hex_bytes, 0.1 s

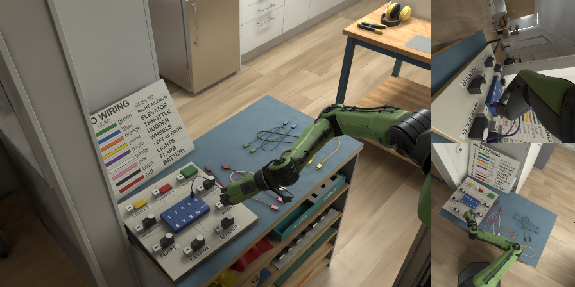R -10 972 846, -51 71 48, -78 -16 -60, 2, tips 16 34 124, 17 57 126, 7 45 63, -10 43 55. Base. Camera 1941, -3 66 75, 100 4 0

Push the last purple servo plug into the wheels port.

7D581084A800800800FFF800800800800800800800800800800800800800800800
